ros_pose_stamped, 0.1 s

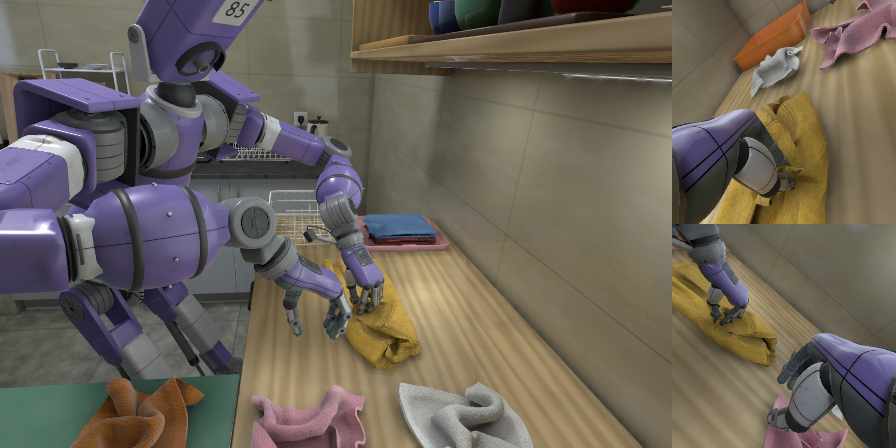R 443 -174 132, 0 0 -100, 82 57 0, 34, tips 15 22 125, 21 71 126, 4 72 125, -13 72 122. L 468 53 22, 0 0 -100, -84 55 0, 0, tips 12 -35 125, 17 -50 125, 4 -50 125, -12 -47 122. Base. Camera 621 -663 528, -27 88 -38, 95 30 4
right_pose: {position: {x: 0.4433, y: -0.1744, z: 0.1325}, orientation: {x: -0.464, y: -0.886, z: 0.002, w: 0.000}}
right_gripper: {position: 0.0345}
right_thumb: {thumb_x: 0.0148, thumb_y: 0.0221, thumb_z: 0.1246}
right_index: {index_x: 0.0212, index_y: 0.0714, index_z: 0.1257}
right_middle: {middle_x: 0.0039, middle_y: 0.0717, middle_z: 0.1253}
right_ring: {ring_x: -0.0126, ring_y: 0.0720, ring_z: 0.1218}
left_pose: {position: {x: 0.4683, y: 0.0533, z: 0.0216}, orientation: {x: 0.475, y: -0.880, z: 0.000, w: 0.000}}
left_gripper: {position: 0.0000}
left_thumb: {thumb_x: 0.0123, thumb_y: -0.0353, thumb_z: 0.1249}
left_index: {index_x: 0.0170, index_y: -0.0502, index_z: 0.1252}
left_middle: {middle_x: 0.0038, middle_y: -0.0500, middle_z: 0.1254}
left_ring: {ring_x: -0.0123, ring_y: -0.0469, ring_z: 0.1216}
base: {forward: 0.0000, left: 0.0000, turn_left: 0.000}

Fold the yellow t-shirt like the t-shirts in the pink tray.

right_pose: {position: {x: 0.4434, y: -0.1744, z: 0.1324}, orientation: {x: -0.464, y: -0.886, z: 0.002, w: 0.000}}
right_gripper: {position: 0.0343}
right_thumb: {thumb_x: 0.0146, thumb_y: 0.0224, thumb_z: 0.1248}
right_index: {index_x: 0.0221, index_y: 0.0706, index_z: 0.1255}
right_ring: {ring_x: -0.0126, ring_y: 0.0721, ring_z: 0.1218}
left_pose: {position: {x: 0.4684, y: 0.0533, z: 0.0213}, orientation: {x: 0.475, y: -0.880, z: 0.000, w: 0.000}}
left_gripper: {position: 0.0002}
left_thumb: {thumb_x: 0.0177, thumb_y: -0.0597, thumb_z: 0.1154}
left_index: {index_x: 0.0190, index_y: -0.0359, index_z: 0.1192}
left_middle: {middle_x: 0.0044, middle_y: -0.0439, middle_z: 0.1223}
left_ring: {ring_x: -0.0123, ring_y: -0.0468, ring_z: 0.1216}
base: {forward: 0.0000, left: 0.0001, turn_left: 0.000}
